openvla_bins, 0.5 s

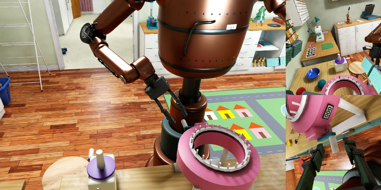R 152 91 937, 59 81 5, -79 56 25, 49. L 365 -85 569, -99 11 8, 6 -15 99, 138. Camera 1557, 1 -84 -55

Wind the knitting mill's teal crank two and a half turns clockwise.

141 145 131 128 128 128 0 128 128 128 128 128 128 255
